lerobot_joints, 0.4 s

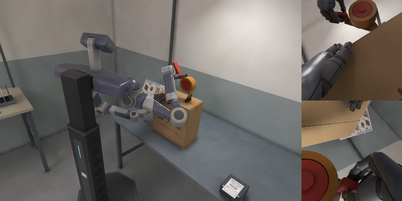R joints 77 80 -51 117 71 -69 -91, 516 -329 529, 92 -38 -9, 26 79 -55, 17, tips 16 28 125, 21 59 125, 4 61 125, -13 62 122, -28 62 109. L joints -17 28 -69 77 -84 -56 103, 449 -232 269, 82 -43 -37, -33 18 -93, 29, tips 55 -104 74, 27 -143 97, 4 -153 102, -18 -146 96, -40 -127 80. Torso joints 583. Base. Camera -693 -822 996, 76 46 -46, 53 -85 2
{"right_j1.pos": 76.8, "right_j2.pos": 79.8, "right_j3.pos": -51.4, "right_j4.pos": 117.0, "right_j5.pos": 70.8, "right_j6.pos": -68.5, "right_j7.pos": -91.3, "right_grip.pos": 18, "right_thumb_x.pos": 15.7, "right_thumb_y.pos": 28.1, "right_thumb_z.pos": 124.5, "right_index_x.pos": 20.5, "right_index_y.pos": 59.5, "right_index_z.pos": 124.6, "right_middle_x.pos": 4.4, "right_middle_y.pos": 61.1, "right_middle_z.pos": 125.0, "right_ring_x.pos": -12.6, "right_ring_y.pos": 62.1, "right_ring_z.pos": 122.3, "right_little_x.pos": -27.7, "right_little_y.pos": 61.7, "right_little_z.pos": 109.1, "left_j1.pos": -16.6, "left_j2.pos": 28.2, "left_j3.pos": -69.1, "left_j4.pos": 76.5, "left_j5.pos": -83.6, "left_j6.pos": -56.4, "left_j7.pos": 102.7, "left_grip.pos": 31, "left_thumb_x.pos": 55.3, "left_thumb_y.pos": -103.7, "left_thumb_z.pos": 74.4, "left_index_x.pos": 27.2, "left_index_y.pos": -143.0, "left_index_z.pos": 96.5, "left_middle_x.pos": 4.3, "left_middle_y.pos": -153.0, "left_middle_z.pos": 102.2, "left_ring_x.pos": -17.8, "left_ring_y.pos": -146.0, "left_ring_z.pos": 96.3, "left_little_x.pos": -40.2, "left_little_y.pos": -126.9, "left_little_z.pos": 79.7, "t1.pos": 583.4, "forward.pos": 0.0, "left.pos": 0.0, "turn_left.pos": 0.0}

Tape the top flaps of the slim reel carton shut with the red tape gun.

{"right_j1.pos": 73.5, "right_j2.pos": 81.1, "right_j3.pos": -53.1, "right_j4.pos": 117.8, "right_j5.pos": 66.6, "right_j6.pos": -69.1, "right_j7.pos": -86.3, "right_grip.pos": 2, "right_thumb_x.pos": 20.9, "right_thumb_y.pos": 59.2, "right_thumb_z.pos": 112.5, "right_index_x.pos": 20.2, "right_index_y.pos": 54.5, "right_index_z.pos": 123.5, "right_middle_x.pos": 4.5, "right_middle_y.pos": 56.1, "right_middle_z.pos": 123.2, "right_ring_x.pos": -12.5, "right_ring_y.pos": 55.6, "right_ring_z.pos": 120.1, "right_little_x.pos": -26.9, "right_little_y.pos": 56.3, "right_little_z.pos": 107.5, "left_j1.pos": -16.6, "left_j2.pos": 28.3, "left_j3.pos": -68.8, "left_j4.pos": 76.1, "left_j5.pos": -82.6, "left_j6.pos": -55.8, "left_j7.pos": 103.3, "left_grip.pos": 31, "left_thumb_x.pos": 55.4, "left_thumb_y.pos": -103.6, "left_thumb_z.pos": 74.5, "left_index_x.pos": 27.2, "left_index_y.pos": -143.1, "left_index_z.pos": 96.5, "left_middle_x.pos": 4.6, "left_middle_y.pos": -152.8, "left_middle_z.pos": 102.2, "left_ring_x.pos": -17.9, "left_ring_y.pos": -144.3, "left_ring_z.pos": 98.1, "left_little_x.pos": -40.2, "left_little_y.pos": -119.9, "left_little_z.pos": 88.1, "t1.pos": 582.9, "forward.pos": 0.1, "left.pos": -0.1, "turn_left.pos": 0.0}
